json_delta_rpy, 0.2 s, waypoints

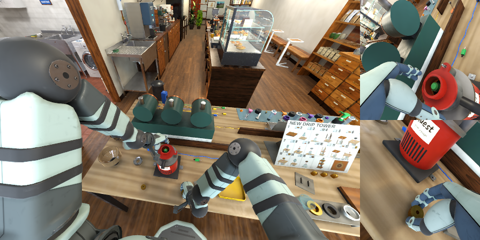R 325 32 813, -5 21 -98, 97 25 0, 18, tips 12 23 104, 20 52 105, 6 55 105, -9 36 46. L 442 164 1034, -2 -1 -100, -93 36 1, 80, tips 13 7 104, 20 -86 105, 5 -85 105, -8 -34 55. Base. Head 10 45. Camera 134 15 1564, 70 12 -71, 17 -98 0

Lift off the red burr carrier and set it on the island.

{"right": {"position": {"x": -0.1, "y": 0.6, "z": -0.7}, "rotation": {"roll": 0.0, "pitch": 0.1, "yaw": 0.0}, "grip": 0.04, "thumb": {"thumb_x": 0.8, "thumb_y": 12.7, "thumb_z": -3.5}, "index": {"index_x": -0.7, "index_y": -2.9, "index_z": -0.4}, "middle": {"middle_x": -0.2, "middle_y": -6.8, "middle_z": -1.8}, "ring": {"ring_x": 0.0, "ring_y": 0.0, "ring_z": -0.1}}, "left": {"position": {"x": 7.3, "y": -5.2, "z": 0.3}, "rotation": {"roll": 0.5, "pitch": -0.3, "yaw": 10.0}, "thumb": {"thumb_x": 0.1, "thumb_y": -0.8, "thumb_z": 0.1}, "index": {"index_x": -0.1, "index_y": -0.4, "index_z": -0.1}, "middle": {"middle_x": -0.1, "middle_y": 0.2, "middle_z": 0.0}, "ring": {"ring_x": 0.0, "ring_y": 0.0, "ring_z": -0.2}}, "base": {"forward": -0.1, "left": 0.1, "turn_left": 0.0}}
